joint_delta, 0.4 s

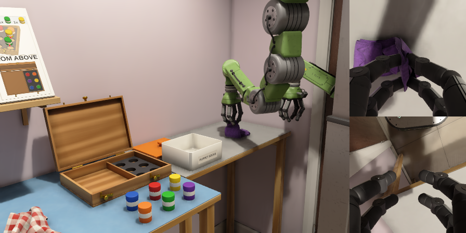R joints -23 -35 48 105 108 162 45, 326 -94 107, 1 1 -100, 8 100 1, 29, tips 18 -22 147, 18 22 146, -18 23 146, -18 -22 146. L joints -8 -3 31 87 118 153 46, 472 134 84, 0 -3 -100, -19 98 -3, 0, tips 19 4 146, 18 -12 146, -18 -10 146, -18 6 147. Torso joints 732. Base. Camera -759 970 473, 89 -39 -24, -41 -91 -3

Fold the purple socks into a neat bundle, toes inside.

R543413503575507489465500t500500500i500500500m500500500r500500500 L400565472447513469493499t500473483i500537476m500538475r500462472 B500500500
